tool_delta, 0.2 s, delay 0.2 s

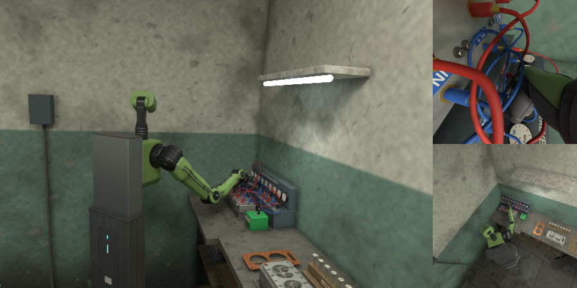R 312 590 1819, 84 55 0, 0 0 100, 0, tips 16 37 106, 18 59 109, 7 45 62, -10 43 55. Base. Camera 1513, 1 16 99, 100 -5 0

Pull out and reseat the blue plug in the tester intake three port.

R497500499500500500500t503520486i505476484m500501499r500501499 B500500500
